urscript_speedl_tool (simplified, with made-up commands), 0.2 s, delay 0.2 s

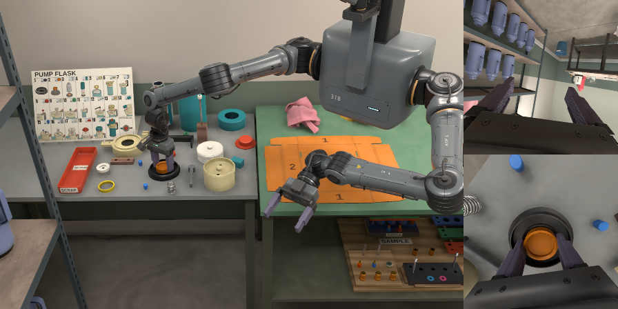R -291 1107 1538, 0 100 0, -86 1 51, 57. L 119 952 1049, -57 39 -73, 79 0 -62, 94. Base. Camera 1876, -2 57 82, 100 3 0

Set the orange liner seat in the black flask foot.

right: speedl(in_tool([-0.001, -0.001, -0.005, 0.00, 0.00, 0.00]), a=5)
right: rq_move(106)
left: speedl(in_tool([0.000, 0.000, 0.000, 0.00, 0.00, 0.00]), a=5)
left: rq_move(0)
set_base([0.000, 0.000, 0.00])
